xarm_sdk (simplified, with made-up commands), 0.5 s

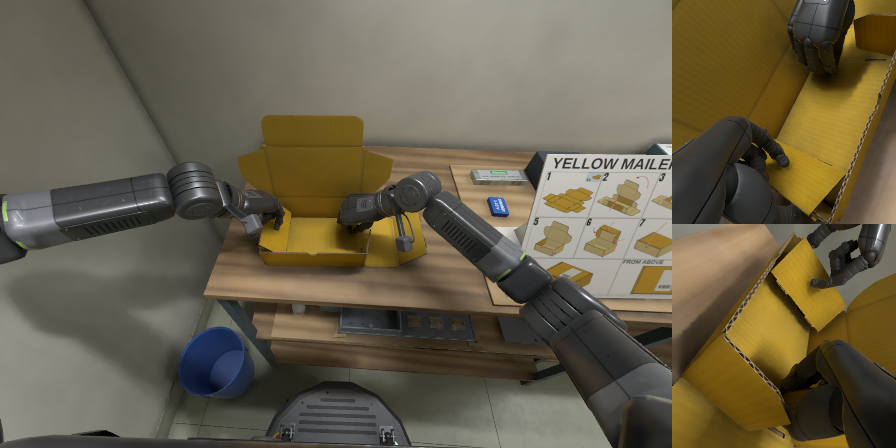R 503 -28 839, 27 5 -96, 5 100 7, 0, tips 16 41 124, 19 54 126, 5 51 124, -13 50 120, -27 52 109. L 449 168 892, -4 3 -100, -83 56 5, 25, tips 11 -17 124, 17 -71 124, 6 -44 66, -9 -40 59, -21 -39 53. Base. Head 2 50. Camera 73 2 1402, 62 2 -78, 3 -100 0
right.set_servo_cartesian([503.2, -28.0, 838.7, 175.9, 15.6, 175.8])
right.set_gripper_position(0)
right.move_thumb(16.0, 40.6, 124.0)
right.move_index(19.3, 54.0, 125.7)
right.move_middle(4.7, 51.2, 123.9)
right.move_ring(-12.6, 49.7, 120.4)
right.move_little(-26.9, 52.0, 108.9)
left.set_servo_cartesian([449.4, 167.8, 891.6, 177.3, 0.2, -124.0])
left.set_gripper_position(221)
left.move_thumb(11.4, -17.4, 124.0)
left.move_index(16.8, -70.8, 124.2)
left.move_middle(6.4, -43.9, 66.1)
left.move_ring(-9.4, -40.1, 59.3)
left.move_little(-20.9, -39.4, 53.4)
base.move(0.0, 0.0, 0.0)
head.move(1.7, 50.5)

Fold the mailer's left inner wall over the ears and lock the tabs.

right.set_servo_cartesian([501.9, -30.5, 818.8, 177.2, 14.6, 176.3])
right.move_thumb(17.7, 61.8, 115.0)
right.move_index(20.0, 39.2, 120.1)
right.move_middle(4.9, 48.6, 123.1)
right.move_ring(-11.9, 49.8, 120.2)
left.set_servo_cartesian([459.4, 173.6, 875.7, 176.0, 0.2, -133.8])
left.set_gripper_position(19)
left.move_thumb(16.1, -38.6, 120.5)
left.move_index(16.8, -58.0, 122.2)
left.move_middle(6.4, -44.9, 63.2)
left.move_ring(-10.0, -41.7, 56.1)
left.move_little(-20.9, -40.3, 52.2)
